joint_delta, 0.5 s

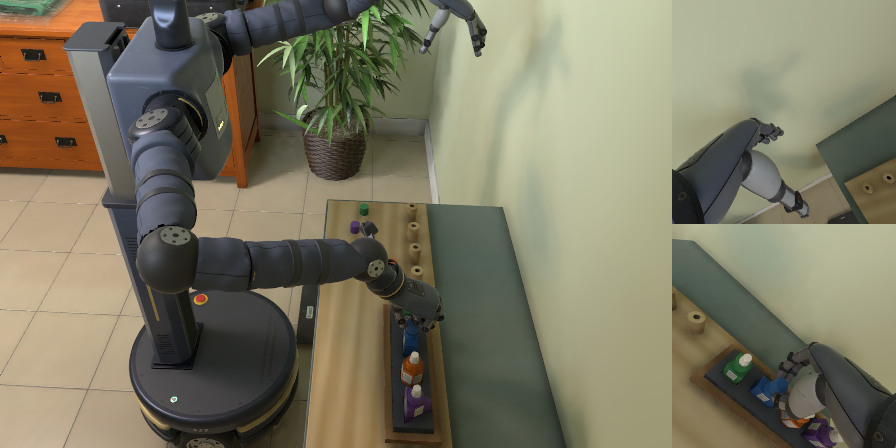R joints 107 77 -122 102 75 -39 27, 542 -412 124, -1 1 -100, 99 11 -1, 19, tips 15 30 124, 24 63 125, 6 63 125, -10 43 56, -22 42 51. L joints 99 16 -56 75 56 -105 46, 625 76 451, 0 0 -100, -100 0 0, 96, tips 15 12 123, 21 -106 124, 4 -106 125, -13 -107 122, -28 -104 102. Torso joints 693. Base. Camera 399 -1105 985, -1 75 -66, 100 3 2

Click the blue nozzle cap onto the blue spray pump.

R510506508510495482501507t500497500i500504500m500504500r500498504l500498504 L500500500500500500500500 B500500500
